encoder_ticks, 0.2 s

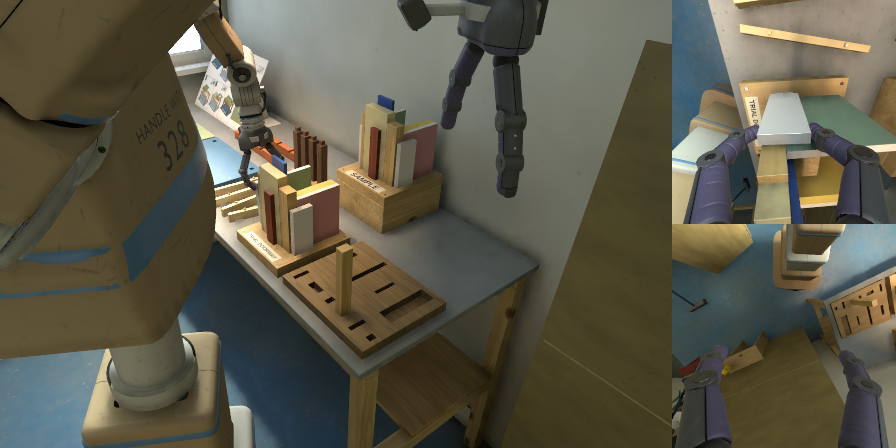R joints 135 4 -112 78 -85 48 67, 390 -122 576, 0 0 -100, 0 100 0, 126, tips 0 -74 146, 0 74 147. L joints 58 82 -122 67 -20 24 -63, 190 642 142, 12 -13 -98, 88 47 5, 51, tips 0 34 145, 0 -33 146. Torso joints 761. Base. Camera 185 -550 779, 14 83 -55, 99 -15 1
3590,2095,776,2939,1086,2590,2816,126,0,-74,146,0,74,147,2706,2984,659,2812,1821,2318,1329,51,0,34,145,0,-33,146,761,0,0,2048

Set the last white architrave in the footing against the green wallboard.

3589,2093,773,2935,1087,2591,2813,126,0,-74,146,0,74,147,2706,2943,655,2754,1794,2352,1335,36,0,6,136,0,8,129,761,0,0,2048
